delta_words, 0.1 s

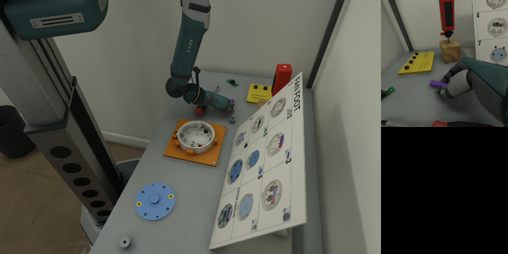R 114 619 723, 45 69 56, 78 0 -63, 5, tips 16 32 125, 15 61 125, 6 44 68. Base. Camera 632, -4 71 70, 100 5 0

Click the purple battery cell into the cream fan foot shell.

R right 1 down 1 tipnear 2 ccw 1 tipleft 2 close 5t499505499i500496499m500500499 B500500500
